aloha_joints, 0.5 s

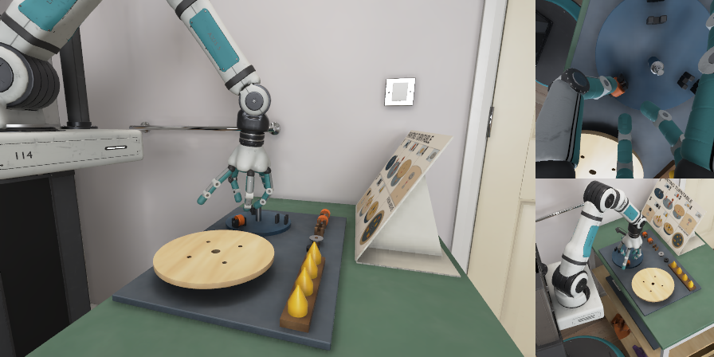R joints -35 33 112 12 41 44, 422 298 89, -15 6 -99, 94 -31 -16, 40, tips 0 -28 146, 109 -36 132, 17 23 146, -16 23 146, -109 -36 132. Torso joints 666. Base. Camera 793 -312 288, -44 88 -19, 89 45 0
[-0.615, 0.577, 1.957, 0.208, 0.707, 0.768, 0.25, 0.000, -0.028, 0.146, 0.109, -0.036, 0.132, 0.017, 0.023, 0.146, -0.016, 0.023, 0.146, -0.109, -0.036, 0.132, 0.666, 0.000, 0.000, 0.000]

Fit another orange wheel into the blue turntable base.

[-0.646, 0.765, 1.548, 0.073, 0.866, 0.629, 0.26, 0.000, -0.028, 0.146, 0.112, -0.036, 0.129, 0.017, 0.023, 0.146, -0.016, 0.023, 0.147, -0.112, -0.036, 0.129, 0.666, 0.000, 0.000, 0.000]
